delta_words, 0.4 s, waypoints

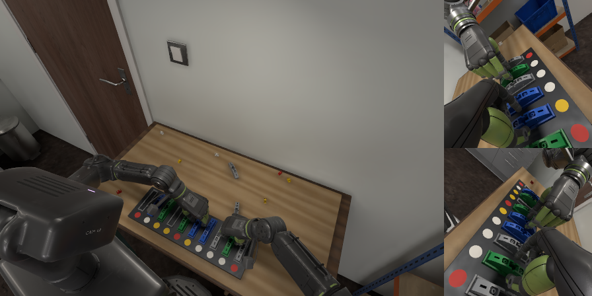R 22 824 320, -3 100 5, -87 -5 49, 15, tips 15 26 125, 15 68 125, 6 44 73, -10 40 64, -22 39 59. L -97 822 383, 4 100 -2, -91 4 42, 15, tips 15 -25 124, 16 -68 125, 6 -43 74, -10 -41 65, -22 -39 59. Base. Camera 883, -1 74 67, 100 1 0

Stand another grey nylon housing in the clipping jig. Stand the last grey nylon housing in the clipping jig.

R right 3 up 35 away 19 ccw 4t500500500i500500500m500500500r500500501l500500501 L right 22 up 36 away 43 ccw 8 close 1t500500500i500500500m500500500r500501501l500500500 B500500500
